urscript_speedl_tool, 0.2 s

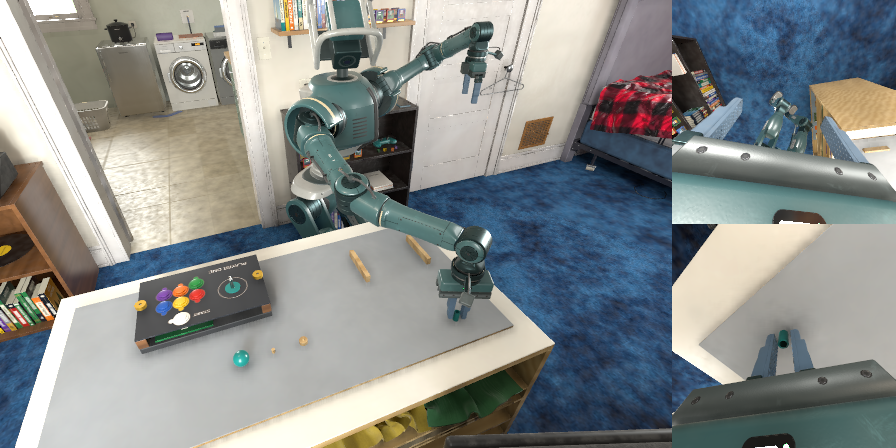R 272 681 573, 1 100 0, -100 1 6, 20. L 485 405 1362, 0 100 0, -2 0 -100, 110. Base. Camera 1573, -1 58 81, 100 2 0

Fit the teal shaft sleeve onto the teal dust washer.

speedl(in_tool([0.000, 0.000, 0.000, 0.00, 0.00, 0.00]), a=5) # right
rq_move(255) # right
speedl(in_tool([0.000, 0.000, 0.000, 0.00, 0.00, 0.00]), a=5) # left
rq_move(0) # left
set_base([0.000, 0.000, 0.00])
